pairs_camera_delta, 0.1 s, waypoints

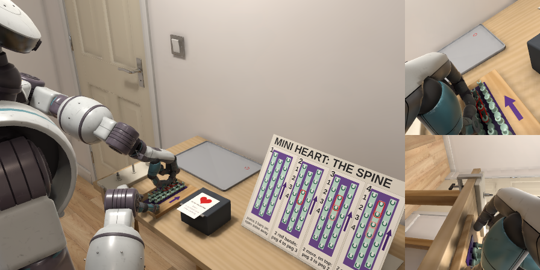R -189 227 1388, 55 28 79, -71 -34 62, 43, tips 13 15 151, 21 103 153, 8 55 93. L -125 173 1465, 12 90 43, -74 37 -56, 0, tips 24 -50 133, 28 -63 135, 9 -56 79. Camera 832, -5 -90 -44

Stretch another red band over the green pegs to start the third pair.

R: position x=+2 y=+14 z=+6 rotation rx=-1.8 ry=-0.3 rz=+0.1 grip=-2 thumb thumb_x=+11 thumb_y=+0 thumb_z=+1 index index_x=+4 index_y=-4 index_z=+1 middle middle_x=+0 middle_y=+0 middle_z=+0 | L: position x=+0 y=-1 z=+4 rotation rx=-0.1 ry=-0.3 rz=-0.1 thumb thumb_x=+3 thumb_y=-18 thumb_z=-11 index index_x=+4 index_y=+16 index_z=-11 middle middle_x=+0 middle_y=+1 middle_z=+0
